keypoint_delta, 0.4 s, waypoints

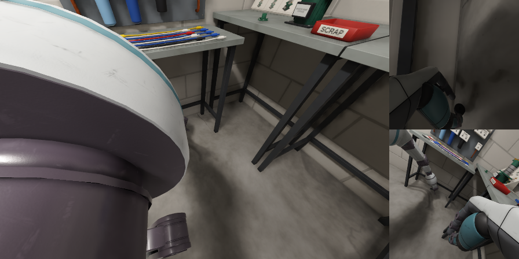R 450 194 39, 0 100 1, -32 -1 95, 0, tips 22 50 153, 33 64 155, 8 63 154. L -236 903 844, -71 71 3, -4 0 -100, 21, tips 22 -29 153, 23 -87 154, 8 -54 91. Base. Head 80 49. Camera 942, 0 75 66, 100 0 0

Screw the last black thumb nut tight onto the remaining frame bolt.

R500500501500501498500501498t500502499i499499499m500499499 L484518499501501495500501504t499503500i499497500m500500502 B500500500
